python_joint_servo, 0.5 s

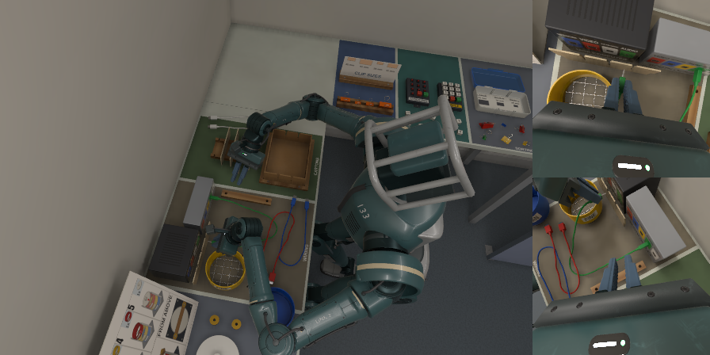R joints 61 40 -49 107 -100 78 -16, 498 -84 152, 25 57 -78, 94 -33 6, 14. L joints 78 38 -82 109 -128 82 69, 528 120 87, 52 -3 -85, -6 -100 0, 10. Torso joints 304. Base. Camera 354 507 1221, 4 -50 -87, -99 -15 4
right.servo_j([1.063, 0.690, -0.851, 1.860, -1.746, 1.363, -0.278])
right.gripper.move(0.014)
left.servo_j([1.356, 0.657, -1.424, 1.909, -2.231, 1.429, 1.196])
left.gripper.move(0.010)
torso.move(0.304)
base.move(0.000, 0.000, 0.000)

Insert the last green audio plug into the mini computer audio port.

right.servo_j([1.129, 0.378, -0.982, 1.447, -1.775, 1.314, -0.635])
left.servo_j([1.357, 0.668, -1.415, 1.909, -2.227, 1.442, 1.205])
left.gripper.move(0.000)
